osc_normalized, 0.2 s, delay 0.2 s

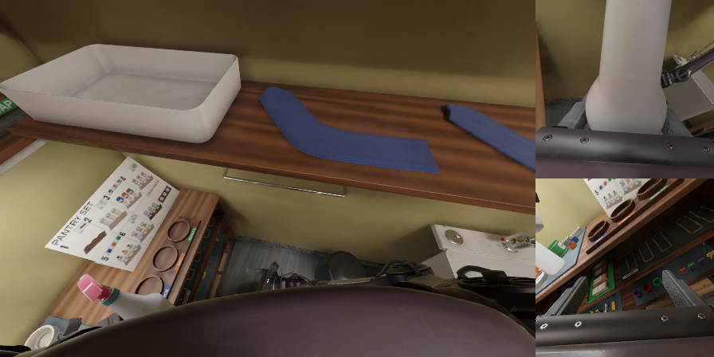R 235 74 837, 22 92 -33, 78 -37 -51, 104. L 172 308 1017, 48 -80 -37, -65 -60 46, 82. Base. Head -7 53. Camera 130 -6 1648, 60 -7 -80, -12 -99 0

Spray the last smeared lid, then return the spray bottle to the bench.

[0.001, -0.003, 0.000, 0.000, 0.000, 0.000, -0.89, 0.002, -0.003, 0.001, 0.000, 0.000, 0.000, -0.43, 0.069, -0.041, -0.036, 0.000, 0.000]
